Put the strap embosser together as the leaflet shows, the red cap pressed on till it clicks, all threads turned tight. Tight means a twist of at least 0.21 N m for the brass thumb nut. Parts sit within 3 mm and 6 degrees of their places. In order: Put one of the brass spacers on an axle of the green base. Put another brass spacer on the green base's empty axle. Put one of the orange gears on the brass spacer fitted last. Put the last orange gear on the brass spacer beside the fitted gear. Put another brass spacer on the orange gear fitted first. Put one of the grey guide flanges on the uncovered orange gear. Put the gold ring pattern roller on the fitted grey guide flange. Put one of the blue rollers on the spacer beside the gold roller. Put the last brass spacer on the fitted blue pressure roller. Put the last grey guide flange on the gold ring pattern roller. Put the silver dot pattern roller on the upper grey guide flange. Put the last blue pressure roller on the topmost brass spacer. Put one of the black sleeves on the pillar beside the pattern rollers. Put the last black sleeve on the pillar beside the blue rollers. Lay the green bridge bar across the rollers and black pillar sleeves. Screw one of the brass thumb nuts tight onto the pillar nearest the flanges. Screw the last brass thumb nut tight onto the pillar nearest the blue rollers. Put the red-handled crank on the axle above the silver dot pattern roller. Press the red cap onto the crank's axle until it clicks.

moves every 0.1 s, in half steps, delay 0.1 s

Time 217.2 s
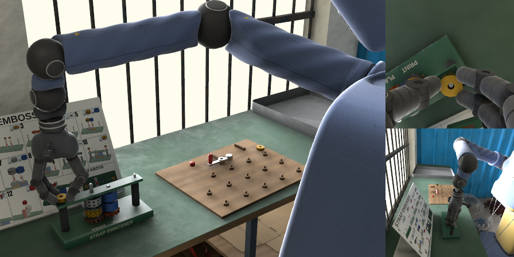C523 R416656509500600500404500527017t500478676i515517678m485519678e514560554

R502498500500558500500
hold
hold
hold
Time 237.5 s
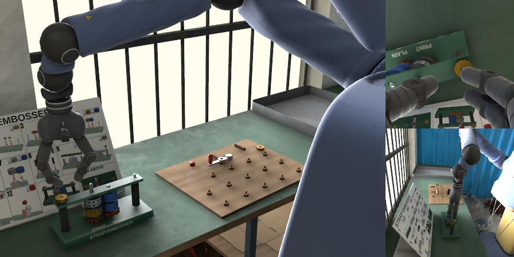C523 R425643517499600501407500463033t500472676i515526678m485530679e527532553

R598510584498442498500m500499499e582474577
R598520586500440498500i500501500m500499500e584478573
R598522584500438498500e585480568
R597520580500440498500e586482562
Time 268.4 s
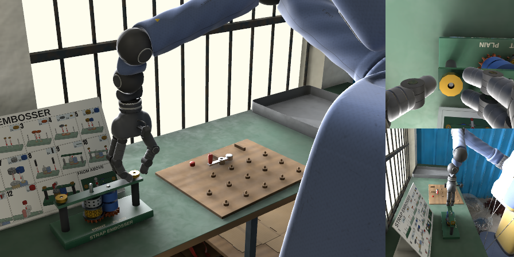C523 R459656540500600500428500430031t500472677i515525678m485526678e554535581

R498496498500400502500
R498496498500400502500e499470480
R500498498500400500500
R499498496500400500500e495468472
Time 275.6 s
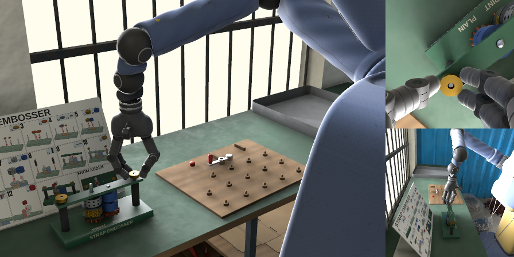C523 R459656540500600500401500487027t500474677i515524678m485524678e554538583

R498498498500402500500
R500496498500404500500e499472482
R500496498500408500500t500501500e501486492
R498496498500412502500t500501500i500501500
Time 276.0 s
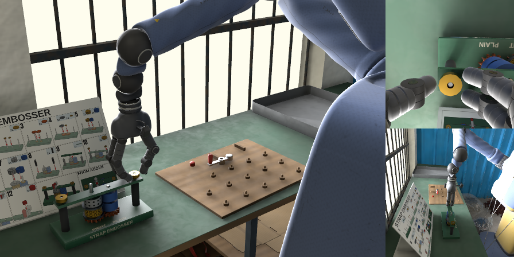C523 R459656540500600500427500432032t500472676i515525678m485526678e554532580

R498500500500408500500
R498498498500402500500e497474480
R497496496498400500500
R499496496500400500500e498468476
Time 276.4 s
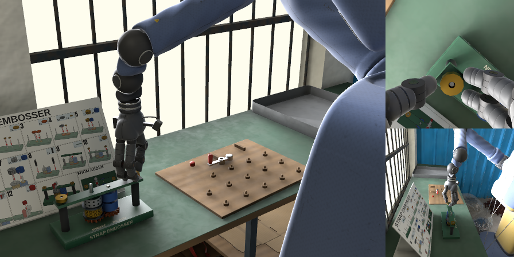C523 R458656540500600500488500401031t500473676i515526678m485526678e553527576

R498498498500398502500
R497498496500396502500e495466470
R499498496500396500500
R499496496500396500500e494468467
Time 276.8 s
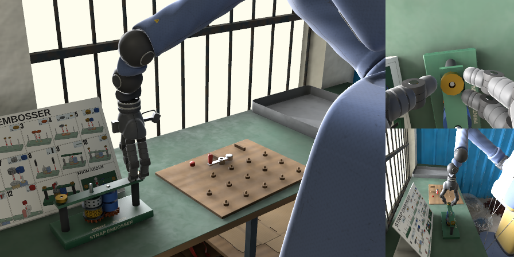C523 R458657540500600500560500420031t500473676i515526678m485526678e552520569

R499498496498400500500
R499498496498400500500e494470467
R499496496500398502500
R501496494500396502500
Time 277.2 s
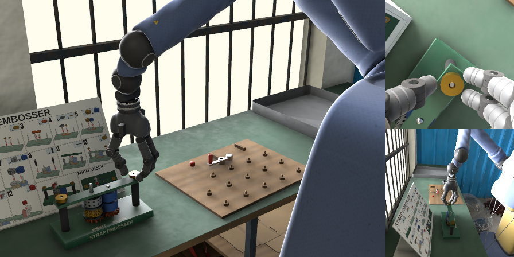C523 R458656540500600500600500491031t500473676i515526678m485526678e551512561

R501498494500394500500e491470461
R499498496500392500500
R499496496500392500500e490470455
R501498496498420500500
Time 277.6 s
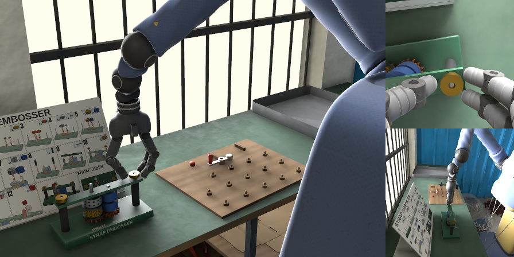C523 R458657539500600500583499557031t500473676i515526678m485526678e549505552

R502496498498462502500
hold
R500498498500500500500
hold
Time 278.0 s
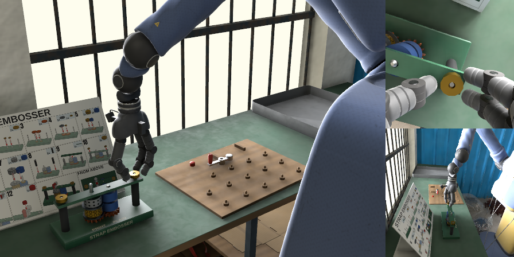C523 R458656540500600500565500576031t500473676i515526678m485526678e550504551

Rm500499500
R499498496500502500500t500505500i500496500m500495500
R502498498500504500500e498512513
R502498498500508500500t500505500m500495500e499514518
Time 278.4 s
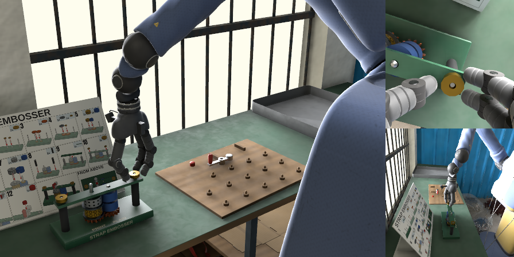C523 R458656539500600500565500576027t500475676i515525678m485524678e550505551

R500498498502510500500t500505500i500496500m500494500e498512514
R500498498502526500500t500499500i500496500m500499499
R500498498500550500500t500499500
R500498498500574500500t500503499i500501500m500497499e502528532
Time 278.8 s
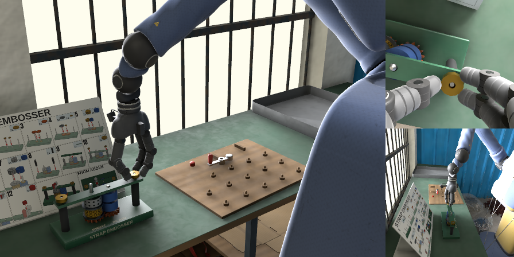C523 R458656539500600500580500560022t500477677i515521678m485522678e551507556

R500498498502592500500t500506498i500498499m500494499
R500498498502602500500t500509497i500496498m500493498
R500498500500606500500i500494498m500494498e501540542
R500500500500604498500
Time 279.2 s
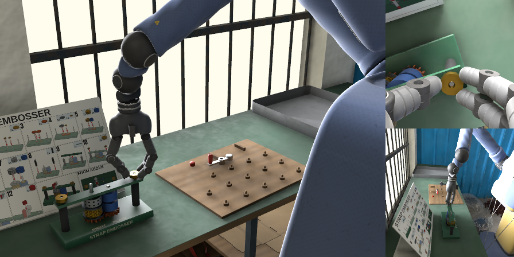C523 R458656540499600500600501502018t500479676i515521677m485519678e552514564

R500498498500602498500
R500498498502602500500e500538533
R502498498502602500500
R502498498502604498500e499538529
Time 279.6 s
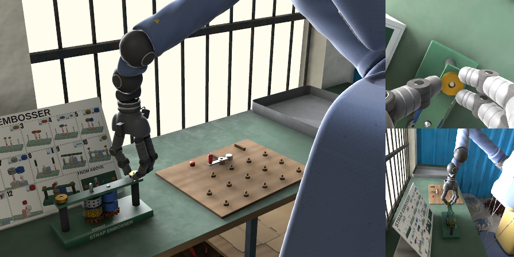C523 R458656540499600500568500427018t500479676i515520677m485519677e553521571

R502500498500602498500
R502498498500602500500e501536526
R502498498500602500500
R501498496502602498500
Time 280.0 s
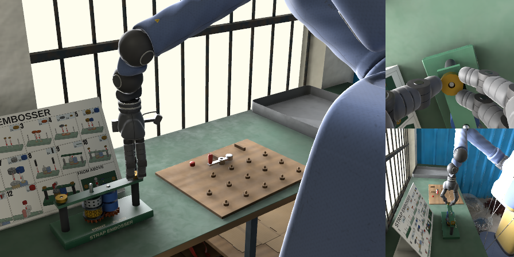C523 R458656541499600500508500400018t500479676i515520677m485519677e554529577

R501500496502602498500e496538523
R501498496500602500500
R501498496500602500500e500536522
R501498496500600500500
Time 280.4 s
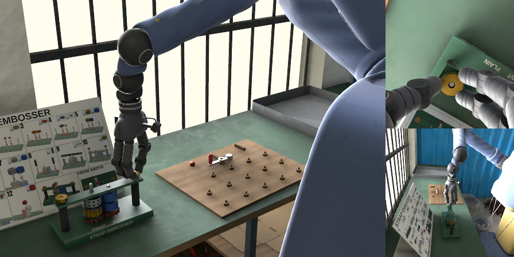C523 R459656540500600500431500428018t500479676i515520677m485519677e554536582

R499498494502600498500e495534515
R499500494502600498500
R499500494500598500500e496532513
R499498494500598500500
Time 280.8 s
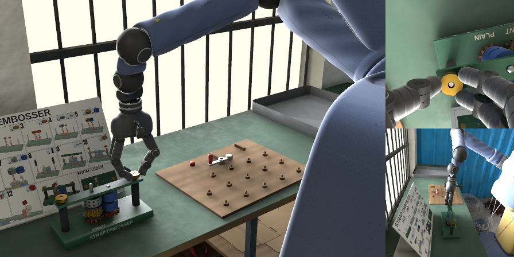C523 R459657540500600500401500484018t500479676i515520677m485518677e554543585

R499498494500596500500
R499500494500580500500e496526511
R499498496500542500500
R499498496502512500500
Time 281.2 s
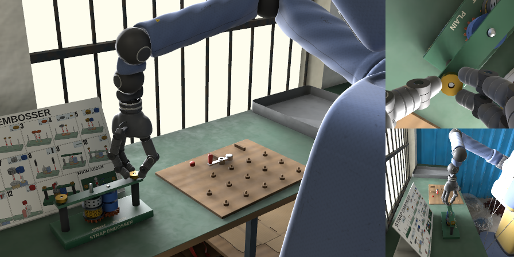C523 R459657540500600500410500544018t500479676i515519677m485519677e553547587

Rt500507498i500497499
Rt500508498
Rt500504499i500498500m500497500
R499498496500498500500t500501500i500499500m500499500e501492496
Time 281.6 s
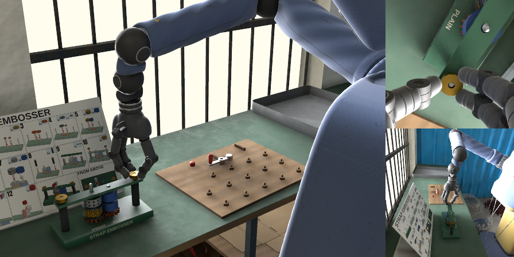C523 R459657540500600500411500545018t500479676i515520677m485519678e553547587

R499498496500488500500t500499500i500501500m500501500e502472487
R499498496500468500500t500497500i500503500m500503500e501464484
R500498498500442500500
R500498500498418500500e502476487
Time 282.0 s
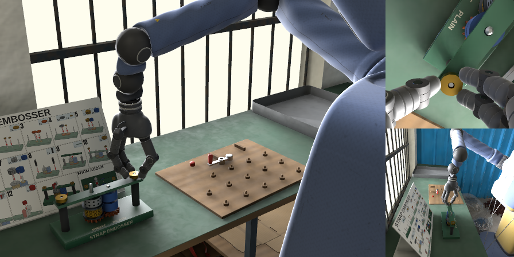C523 R459657540500600500405500531023t500476677i515521678m485521678e553540584

R500498500498404500500
R500498498500400502500e501472484
R500498500500400502500
R498496500500398500500m500501500e499470480
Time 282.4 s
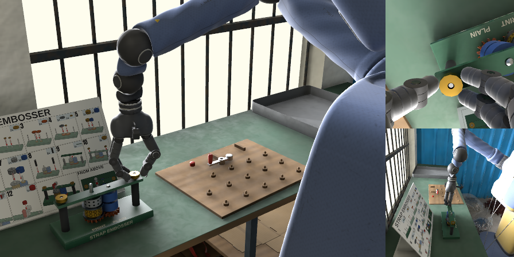C523 R459657540500600500412500453025t500475677i515523678m485522678e554534580

R498496500500408500500t500499500i500501500m500502500
R498500498500444500500
R499504496500480500500e497516509
Ri500501500m500501500
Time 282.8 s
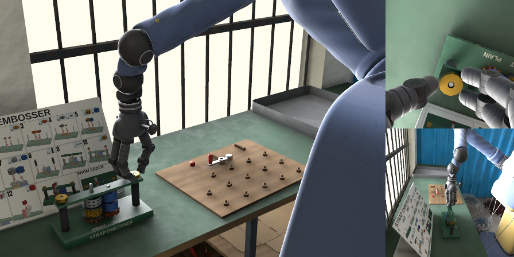C523 R458657540500600500440500420026t500474677i515523678m485523678e553531578

hold
hold
Rt500501500
Rt500505500i500496501m500496501
R502502498500502500500
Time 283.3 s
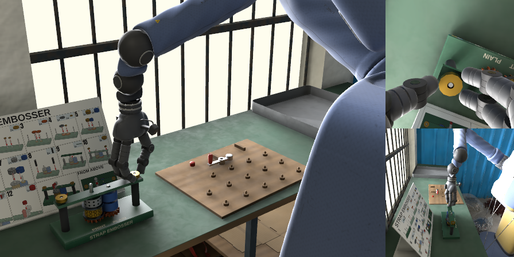C523 R458657540500600500440500420026t500475677i515523678m485523678e554532579

R502502498t500501500
R501502496500504498500t500500499i500494500m500495500
R501502496502506498500i500494500m500494500
R502502498502510500500i500499500m500494500
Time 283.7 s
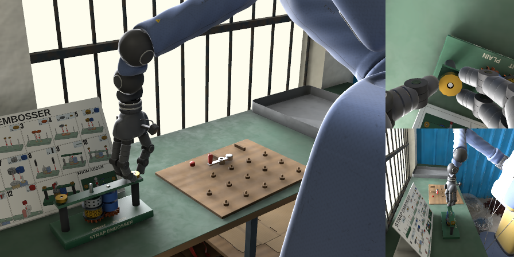C523 R458657540500600500438499421022t500474677i515519679m485519678e554532579

R502504498502526500500t500506499i500497499m500497499
R502504500500546498500t500514495i500491496m500492496
R502504498500560498500t500521492i500485494m500486494
R502502498502568498500t500522491i500485494m500483493e496522511
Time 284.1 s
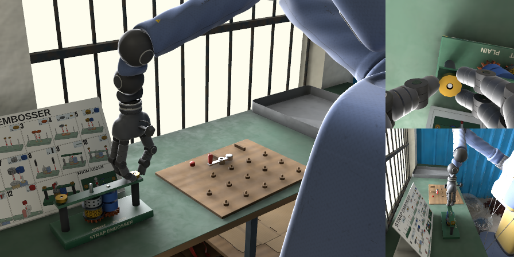C523 R459657540499600499419499442017t500478676i515516677m485518677e554536582

R501500496502572498500
R499500496502568500500i500487495
R500500498500544500500i500488495m500483494
hold
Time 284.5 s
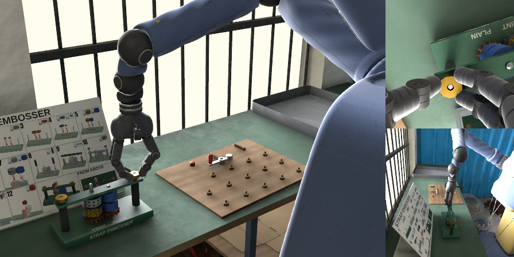C523 R459657540499600500402499481015t500478676i515514677m485518677e554539584

hold
hold
R500500498502518498500
R500500498502534498500e494510501
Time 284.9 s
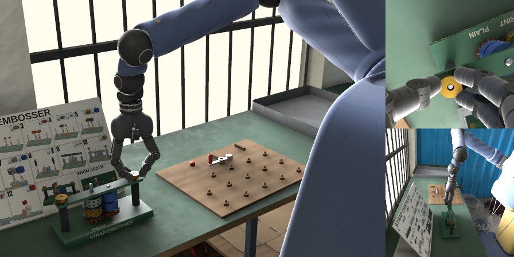C523 R459657539500600500401500489015t500478676i515514677m485518677e554540584

R500500498500540500500
R500500498500538500500e500498498
R500500500500524498500
hold
